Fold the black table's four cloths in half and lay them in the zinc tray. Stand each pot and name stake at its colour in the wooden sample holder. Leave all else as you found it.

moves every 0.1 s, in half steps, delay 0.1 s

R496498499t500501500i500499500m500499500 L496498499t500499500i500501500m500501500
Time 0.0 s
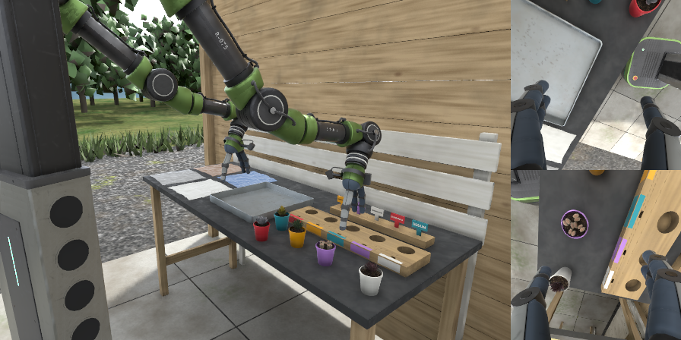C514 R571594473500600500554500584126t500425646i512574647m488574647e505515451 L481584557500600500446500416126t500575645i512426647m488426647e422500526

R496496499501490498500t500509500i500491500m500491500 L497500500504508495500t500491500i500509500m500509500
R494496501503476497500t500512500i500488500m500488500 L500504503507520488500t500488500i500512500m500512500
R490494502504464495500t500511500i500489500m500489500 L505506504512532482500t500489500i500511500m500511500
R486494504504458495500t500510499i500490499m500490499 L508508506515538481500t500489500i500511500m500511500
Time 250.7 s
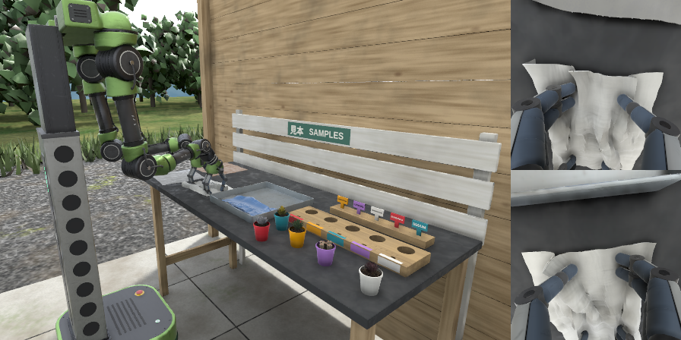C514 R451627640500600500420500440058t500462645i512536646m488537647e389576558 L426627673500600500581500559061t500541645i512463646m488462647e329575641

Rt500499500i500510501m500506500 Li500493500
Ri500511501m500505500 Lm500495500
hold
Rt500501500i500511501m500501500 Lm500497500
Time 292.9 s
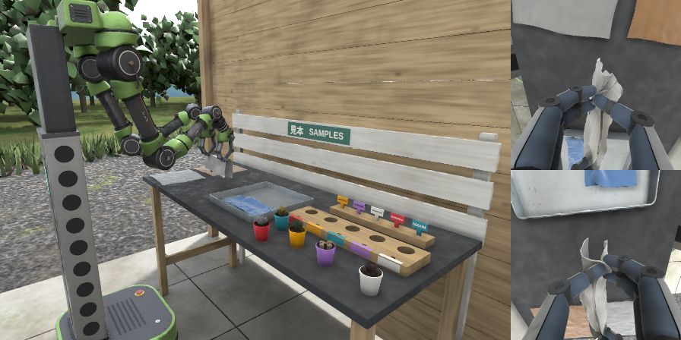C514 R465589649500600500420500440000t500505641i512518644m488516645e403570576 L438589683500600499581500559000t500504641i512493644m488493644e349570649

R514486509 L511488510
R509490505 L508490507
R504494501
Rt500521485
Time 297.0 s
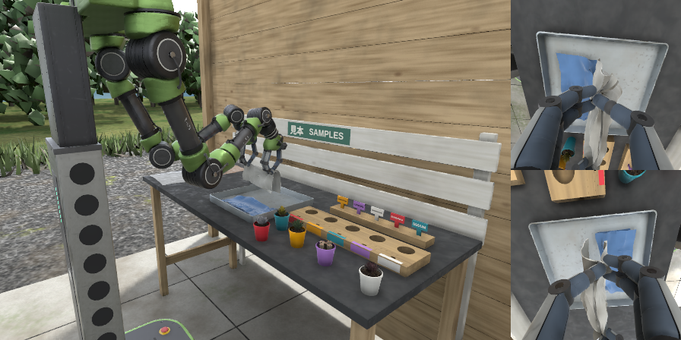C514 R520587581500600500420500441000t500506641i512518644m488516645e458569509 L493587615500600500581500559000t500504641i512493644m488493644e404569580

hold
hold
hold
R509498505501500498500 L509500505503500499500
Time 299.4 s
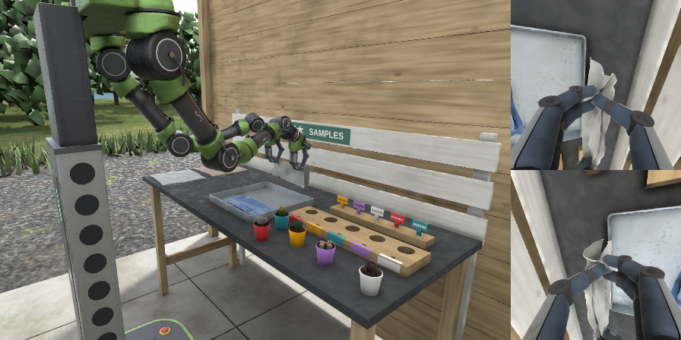C514 R554590608525595518424531443000t500506641i512518644m488516645e471558522 L528590641525595519576469556000t500504641i512493644m488493644e421559589

R535502526507500492500 L535500526508500490500
R532500523507500492500 L530500523507500492500
R527500520506500494500 L527500520504500493500
R517498512 L518498514
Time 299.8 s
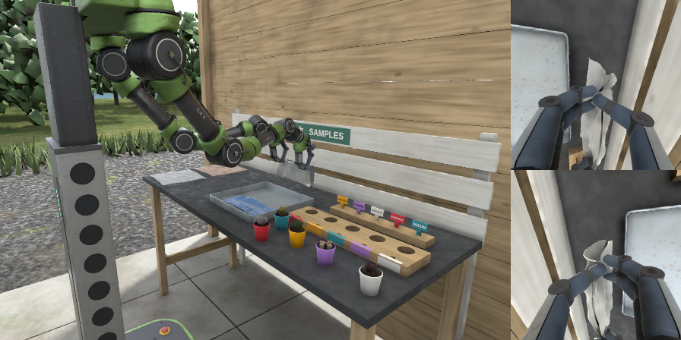C514 R561590612530593522426537444000t500506641i512518644m488516645e474555525 L534590646530593523575463555000t500504641i512493644m488493644e424556591

hold
R500498500501500498500
L496498499501500498500
hold
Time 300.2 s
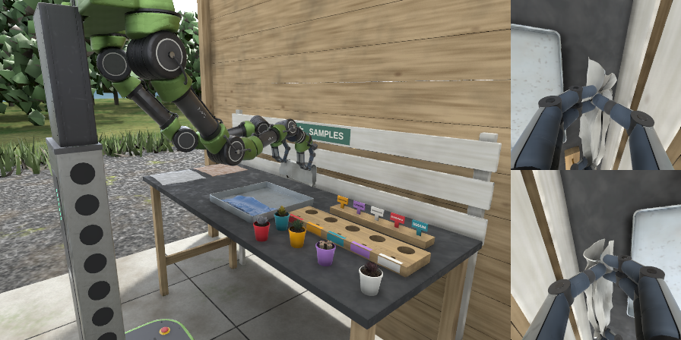C514 R563590614531592523426539445000t500506641i512518644m488516645e476554526 L536590648531592523574462555000t500504641i512493644m488493644e426555592

hold
hold
hold
hold
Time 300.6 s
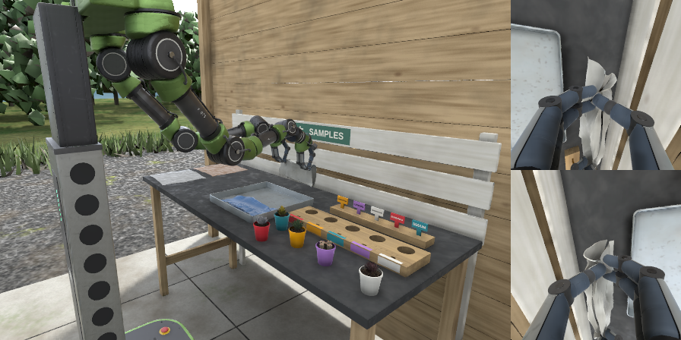C514 R563590614531592523426539445000t500506641i512518644m488516645e475554526 L536590648531592523574461555000t500504641i512493644m488493644e425555592

hold
R498504499 L498504499
R498512499 L498510499
R498518499 L498516499
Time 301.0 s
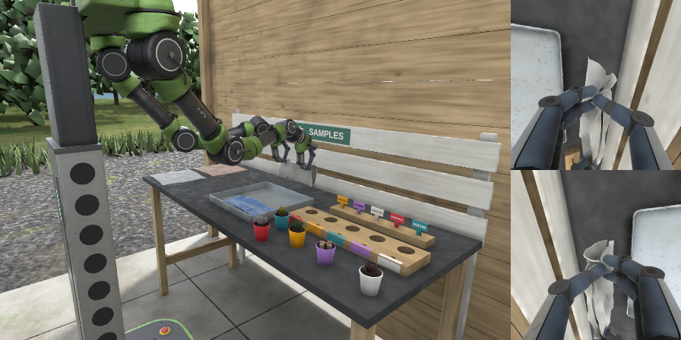C514 R563590614531592523426539445000t500506641i512518644m488516645e475554526 L536591648531592523574461555000t500504641i512493644m488493644e425555592

R498520499 L498518499
R498520499 L498520499
R498520499 L496522499
R498522499 L496524499
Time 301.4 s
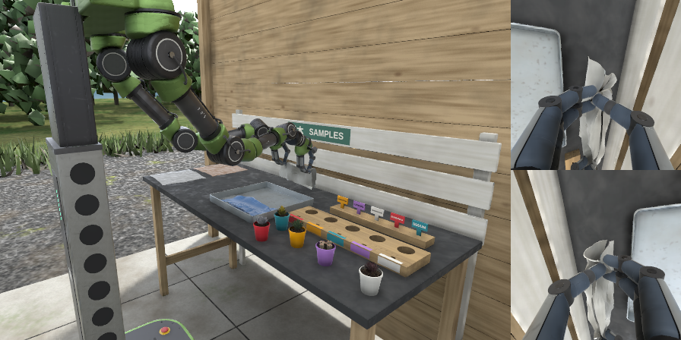C514 R563594614531592523426539445000t500506641i512518644m488516645e475554526 L536594648531592523574461555000t500504641i512493644m488493644e425555592

R498524499 L497524501
R498526499 L497526501
R496526499 L496524501500498500500
R495522496 L494522498
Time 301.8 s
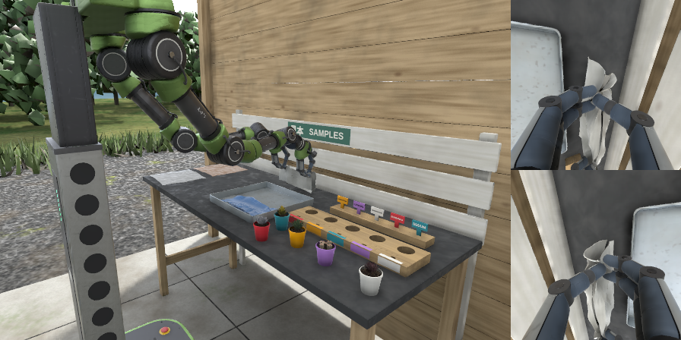C514 R563599614531592523426539445000t500506641i512518644m488516645e475554526 L536599648531592523574461555000t500504641i512493644m488493644e425555592

R490520492501500498500 L489520494
R485514489 L483514488503500499500
R478508484 L478508484
R475504481503500499500 L473504480
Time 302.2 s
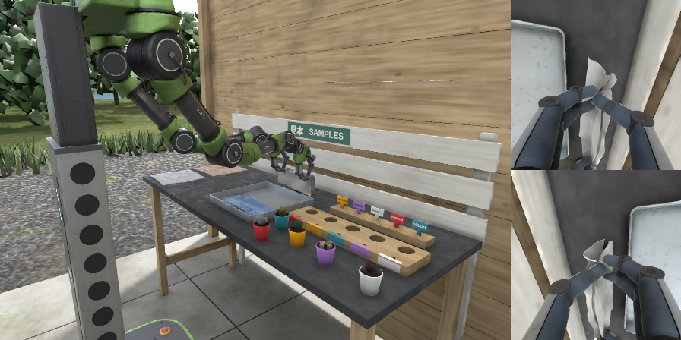C514 R561602613532592523426539445000t500506641i512518644m488516645e474555525 L534602647531592524574461555000t500504641i512493644m488493644e424556591

R471504478 L473502480501500498500
R471504478 L471504478
R471504478501500498500 L471504478501500498500
R471504478 L471504480
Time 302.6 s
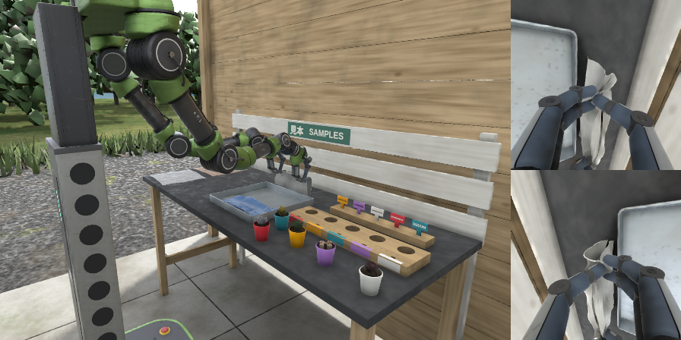C514 R557603610532592524427540445000t500506641i512518644m488516645e470559521 L530603644532592524573460555000t500504641i512493644m488493644e419560588

R471504478501500498500 L471506480
R471506480501500498500 L471506480501500498500
R473508480503500497500 L471510480503500497500
R471512478 L471510480
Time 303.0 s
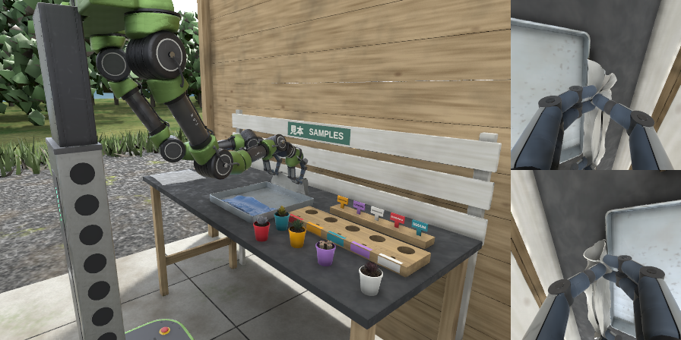C514 R552604607533591525427541445000t500506641i512518644m488516645e466563517 L525604640533591525573459555000t500504641i512493644m488493644e414564586

R471512478503500497500 L471512478503500497500
R471512478 L471512478
R473514479501500496500 L471512478501500496500
R473514479501500496500 L473512480503500497500
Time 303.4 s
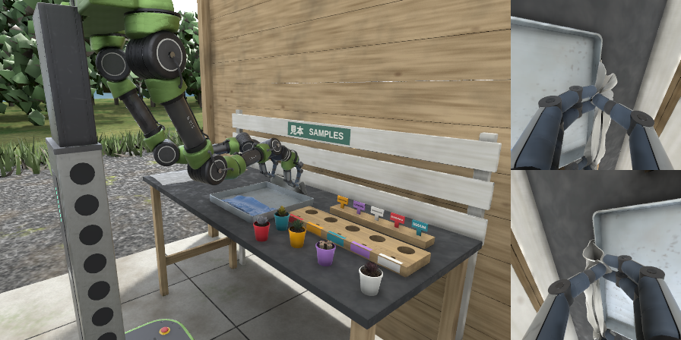C514 R547606603535590526428543446000t500506641i512518644m488516645e462567512 L521606637534590526572457554000t500504641i512493644m488493644e408567583

R473516480503500497500 L473514480503500497500
R475516481503500497500 L475516481503500497500
R475516481 L475518481
R477518482501500496500 L476518484501500496500
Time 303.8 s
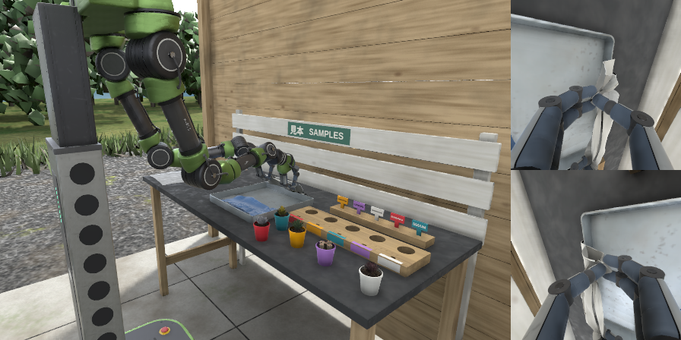C514 R543609600536589528429546447000t500506641i512518644m488516645e457569508 L516609634536589528572455553000t500504641i512493644m488493644e402570580

R477518482 L476520484501500496500
R477520482503500497500 L476520484503500497500
R476518484503500497500 L477518482503500497500
R477520482503500497500 L477518482503500497500
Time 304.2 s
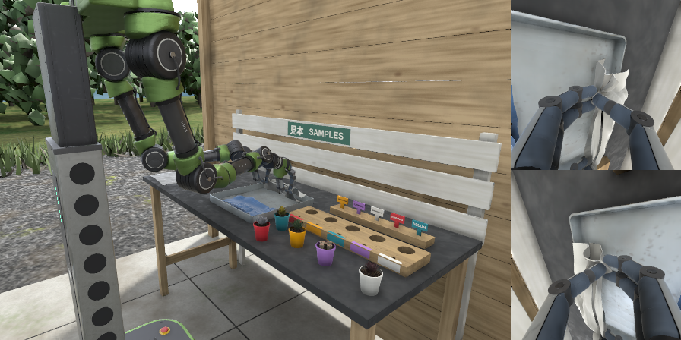C514 R540613597538588528429547447000t500506641i512518644m488516645e454571504 L513613631538588529571453553000t500504641i512493644m488493644e398572578

R478518484503500497500 L477518482503500497500
R480518485503500497500 L478518484503500497500
R480518485504500495500 L480518485503500497500
R480518485 L479518487501500496500
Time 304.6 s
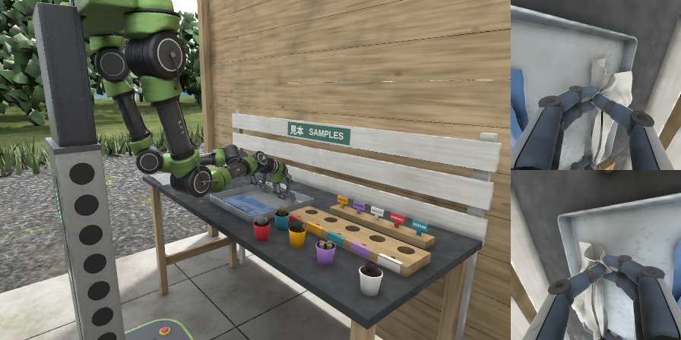C514 R536616595539587530430550448000t500506641i512518644m488516645e450573500 L509616628539587530570450552000t500504641i512493644m488493644e393573576

R480518485501500496500 L481518487502500494500
R482516486501500496500 L481518487
R482516486 L482516486503500497500
R482514486 L482514486
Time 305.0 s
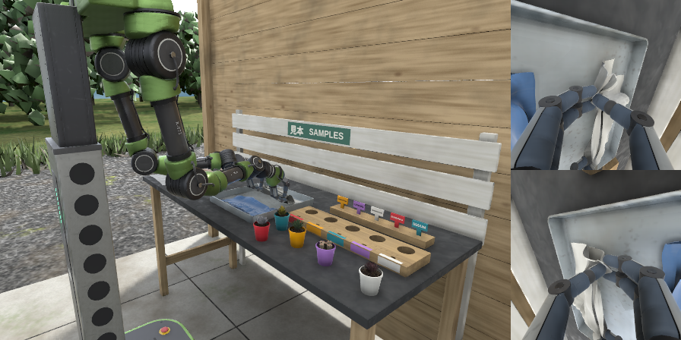C514 R533619592541586531431552449000t500506641i512518644m488516645e448574497 L506619626541586531569448551000t500504641i512493644m488493644e389574575

R482512486 L482512486
R482512486 L481510487
R484510486 L483508488
R485508489 L483508488
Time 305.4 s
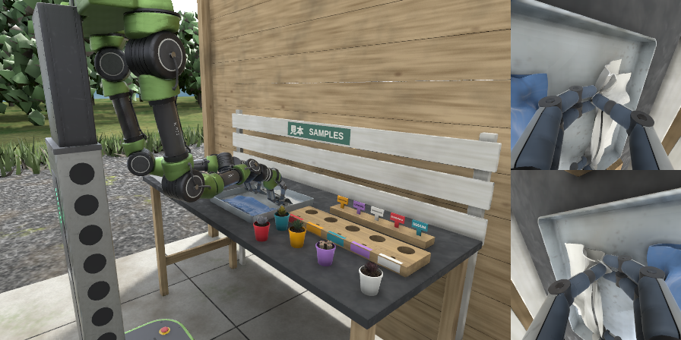C514 R530622590542585531432552449000t500506641i512518644m488516645e445575494 L503621624542585532568447551000t500504641i512493644m488493644e385575573

R485506489 L485508489
hold
R493502496
hold
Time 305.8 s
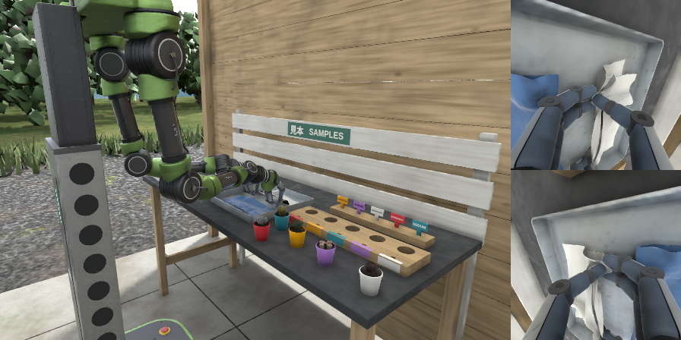C514 R528623589542585531432552449000t500506641i512518644m488516645e444575492 L501623622542585532568447551000t500504641i512493644m488493644e383575572

hold
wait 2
R498498499503500499500t500517488i500486495m500479492 Lt500483490i500516492m500515492
Rt500501497i500491498m500488496 L498498499498500499500t500495498i500506498m500505498
R499500497t500483503i500497501m500498500 Lt500509503i500494501m500493501
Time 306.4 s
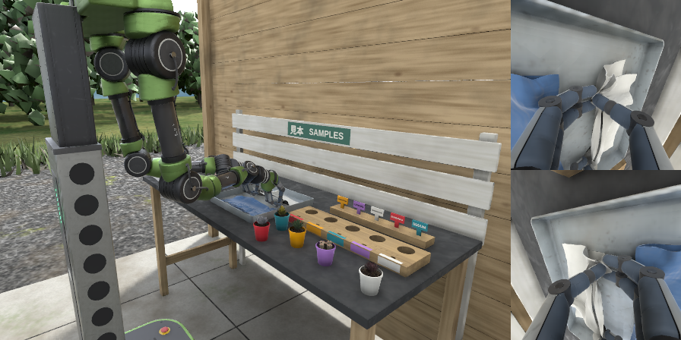C514 R528623589542585532432552449000t500505641i512518644m488516646e444575491 L501623622542585532568448551000t500504641i512493644m488493644e383575572

Rt500476504i500500502m500502501 Lt500515504i500490502m500489502
Rt500476504i500502502m500505501 Lt500516505i500488502m500488502
Rt500487502m500504501 Lt500509503i500493502m500493502
R499498497496502505500t500496501 L496500499496500505500t500503501
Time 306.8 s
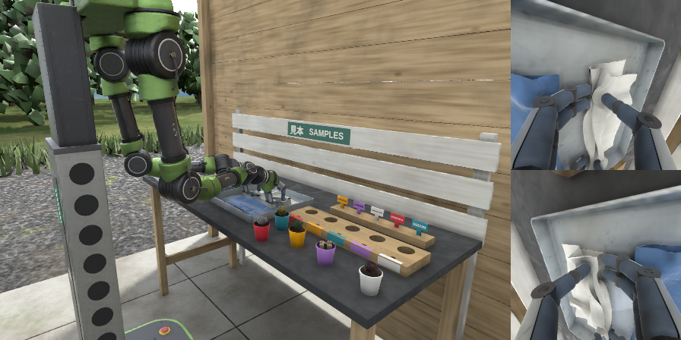C514 R528623589542585532432553449019t500482645i512517646m488517646e443575491 L501623622542585531568448551018t500518645i512483646m488483646e383575572

R495498496490502511500 L495500496492500512500
R495498496486500516500t500501500 L493498496488500517500
R493500496486500518500 L494498494486500518500m500501500
R491500495487500519500 L493498496486500518500
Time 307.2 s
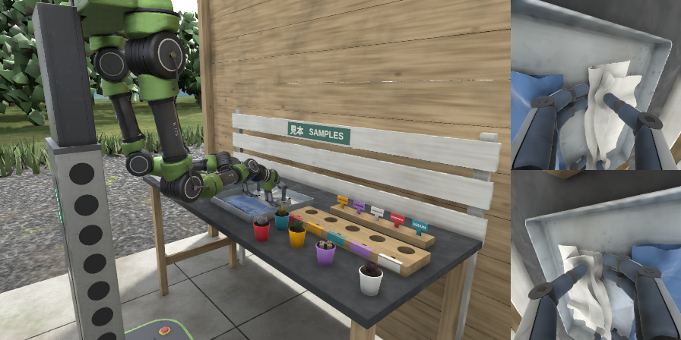C514 R527623588537589527428546447020t500480645i512518646m488518646e445575493 L500623622536589527571455554021t500519646i512482647m488481647e384575573

R491498495488500517500 L492500493488500517500
R492498493 L492500493492500512500
R492498493 L492498491
R490498492 L490498492
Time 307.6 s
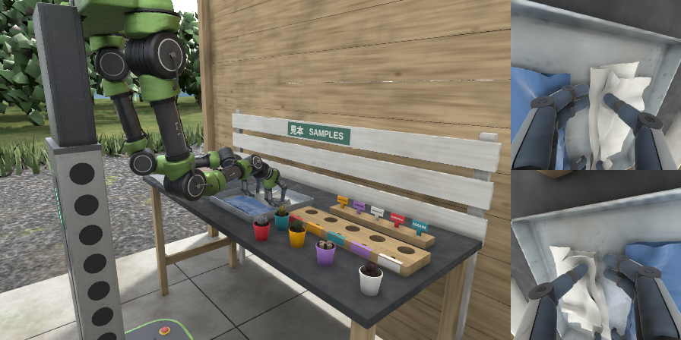C514 R526623587529593521425536445020t500481645i512518646m488518646e446574495 L499623621528594521575465556020t500519646i512482647m488482647e387574574

R490498492 L490498492
R490500492 L490498492
R490496492499500502500 L492496493
R490482492497500503500 L490484492497500503500
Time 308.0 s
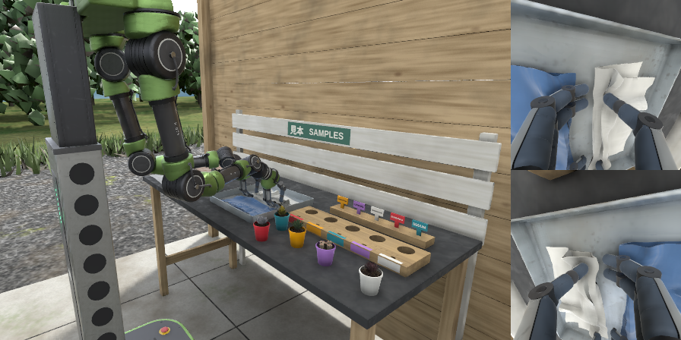C514 R524623586528594521425535445020t500481645i512518646m488518646e446574494 L497623620528594521575466556020t500519646i512482647m488482647e386575574

R488466492496500505500 L488468492496500505500
R488456492494500506500 L486454491496500507500
R486452491493500508500 L487450489495500509500
R490450492493500508500 L490450492493500508500
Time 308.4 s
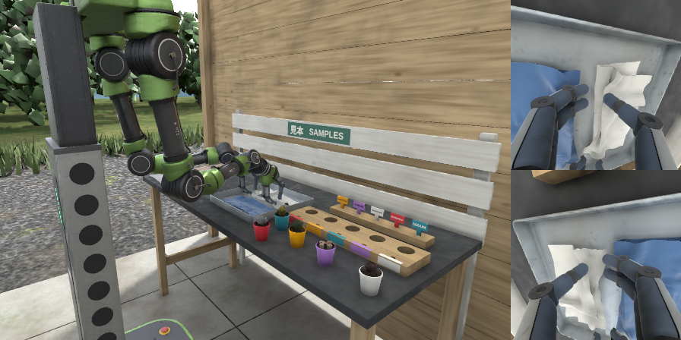C514 R523618585526595519424532444020t500481645i512518646m488518646e445575493 L496618619525595519576469557020t500519646i512482647m488482647e385575573

R495450496492500510500t500496500i500505500m500505500 L497450497492500510500t500504500i500497500m500496500
R503450503492500510500t500487500i500513500m500514500 L505450504492500510500t500512500i500488500m500487500
R510450508492500512500t500480500i500521500m500521500 L512450508492500512500t500520500i500480500m500480500
R513450511492500512500t500482500i500519500m500519500 L515452511492500512500t500519500i500481500m500481500
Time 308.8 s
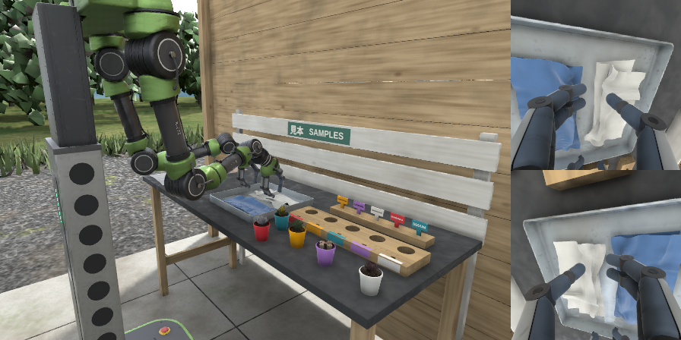C514 R522610584520597515422525443035t500473646i512525647m488525647e447574496 L495610618519597515578476558034t500527646i512475647m488475647e388574574

R515450511492500512500i500512500 L517450512490500511500
R515450511492500512500 L517452512490500511500
R513450511492500512500 L515450513492500510500
R514450509492500512500 L515450511492500510500
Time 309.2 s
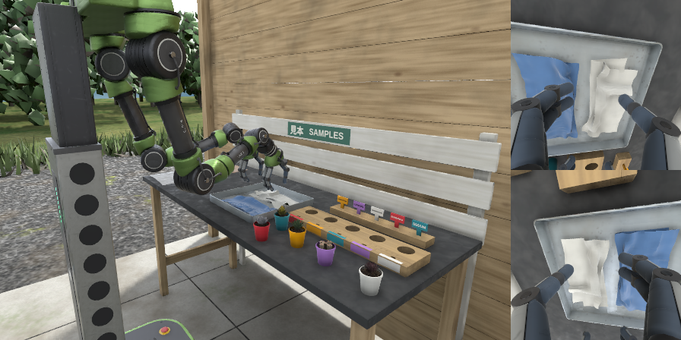C514 R525602586513599510420516442065t500459645i512540647m488540647e452572503 L498602620513599509579485559065t500542646i512460647m488460647e397572578

R514450509492500510500 L515450511492500512500
R516450509491500510500 L517452512492500512500
R515450511490500511500 L517452512492500512500
R515450511492500512500 L516452514492500512500
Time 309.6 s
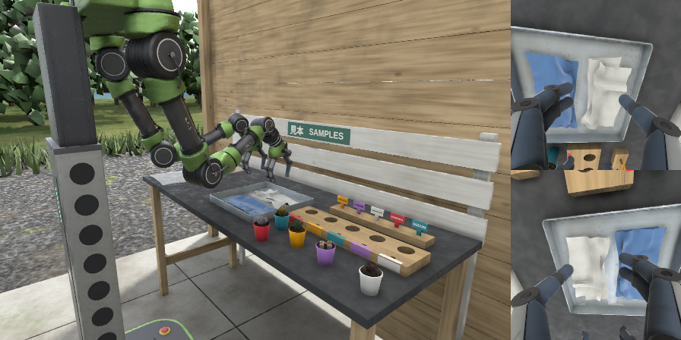C514 R527594588507600505420508441065t500458645i512540647m488541646e458568509 L501594622506600504580493560065t500542646i512460647m488460647e406568581

R513454511492500512500 L515452511491500510500
R508468507 L510466508494500506500
R503482503
hold
